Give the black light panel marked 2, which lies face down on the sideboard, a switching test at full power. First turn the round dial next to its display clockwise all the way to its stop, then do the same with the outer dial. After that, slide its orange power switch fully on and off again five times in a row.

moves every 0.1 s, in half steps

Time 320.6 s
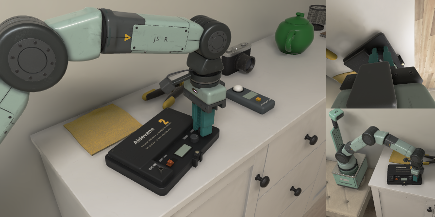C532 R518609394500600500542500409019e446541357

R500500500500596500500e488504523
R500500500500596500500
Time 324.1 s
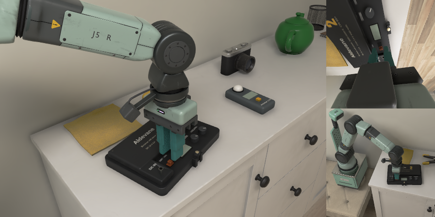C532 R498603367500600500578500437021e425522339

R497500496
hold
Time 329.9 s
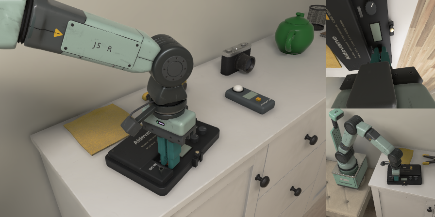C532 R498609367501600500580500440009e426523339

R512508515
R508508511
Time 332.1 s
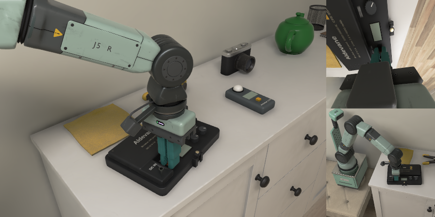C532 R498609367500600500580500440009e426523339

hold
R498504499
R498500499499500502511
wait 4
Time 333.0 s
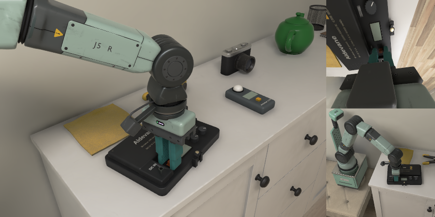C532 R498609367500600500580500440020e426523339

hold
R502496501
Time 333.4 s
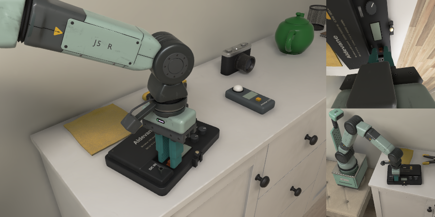C532 R498608367500600500580500440020e426523339

R500450500
R500436500500500500540
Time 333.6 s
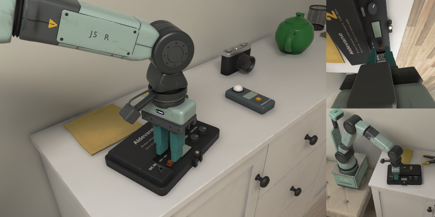C532 R498603367500600500580500440027e425522338

R500422500500500500540
R500416500500500500540
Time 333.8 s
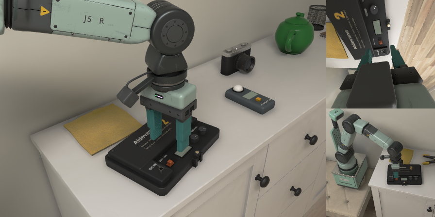C532 R498593367500600500580500440063e423521337

R500422500500500500539
R500434500
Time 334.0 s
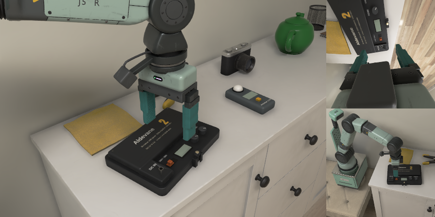C532 R498584367500600500580500440091e422521337

R500454500
R500472500
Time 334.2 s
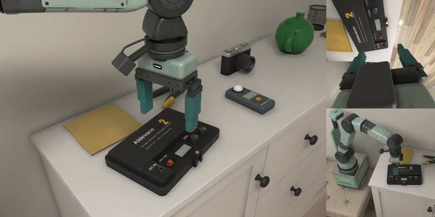C532 R498580367500600500580500440094e422520337

hold
hold
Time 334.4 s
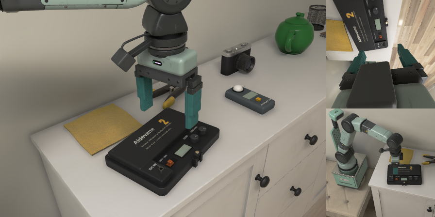C532 R498579367500600500580500440094e422520337

R500500500
hold
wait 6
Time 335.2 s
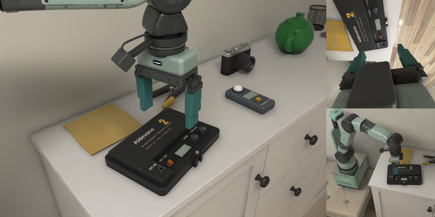C532 R498579367500600500580500440094e422520337

hold
hold
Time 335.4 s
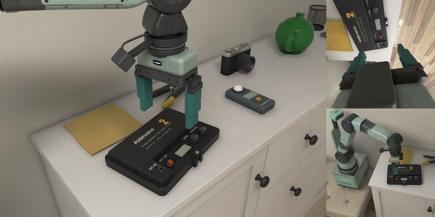C532 R498579367500600500580500440094e422520337

hold
hold
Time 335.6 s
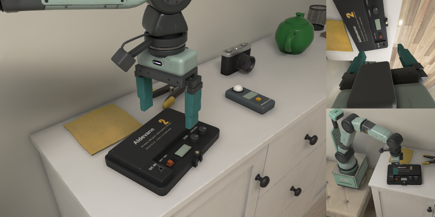C532 R498579367500600500580500440094e422520337

hold
hold
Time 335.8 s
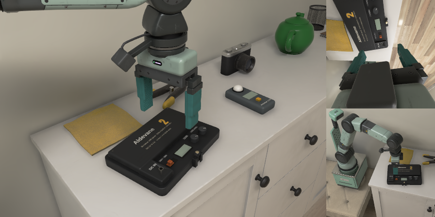C532 R498579367500600500580500440094e422520337

done
